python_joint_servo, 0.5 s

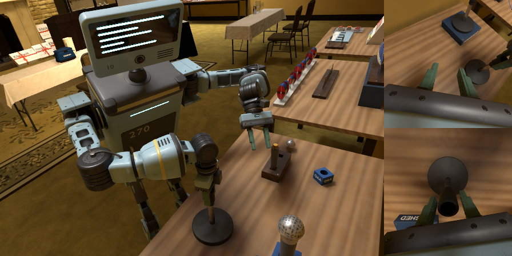R joints 114 9 -91 83 -90 89 -142, 509 11 950, 1 1 -100, -57 82 0, 48. L joints 104 70 -71 127 -109 59 31, 518 246 1049, 61 -36 -70, -50 -87 0, 41. Torso joints 428. Base. Camera 1002 -315 1600, -73 43 -53, 56 82 -11
right.servo_j([1.995, 0.163, -1.584, 1.442, -1.574, 1.548, -2.474])
right.gripper.move(0.048)
left.servo_j([1.807, 1.221, -1.240, 2.210, -1.903, 1.029, 0.533])
left.gripper.move(0.041)
torso.move(0.428)
base.move(0.000, 0.000, 0.000)

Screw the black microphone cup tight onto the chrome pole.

right.servo_j([1.994, 0.158, -1.583, 1.435, -1.573, 1.555, -2.793])
right.gripper.move(0.029)
